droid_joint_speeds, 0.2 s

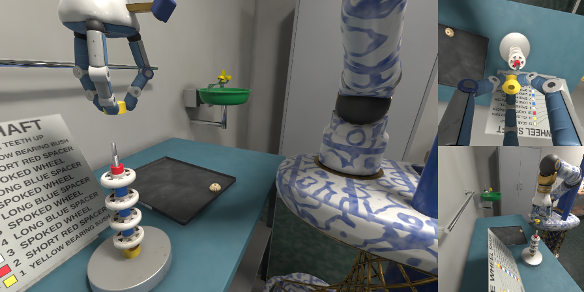R joints -84 51 -79 64 51 97 -49, 416 400 296, 2 0 -100, 35 94 0, 22, tips 0 -18 146, 16 10 146, -18 10 146. Torso joints 536. Base. Camera 147 603 338, 41 -85 -34, -90 -44 1

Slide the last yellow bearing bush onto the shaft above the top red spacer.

[0.11, 0.07, 0.11, -0.30, 0.04, 0.12, 0.18, 0.95, 0.000, 0.000, 0.000, 0.000, 0.000, 0.000, 0.000, 0.000, 0.000, 0.001, 0.000, 0.000, 0.00]
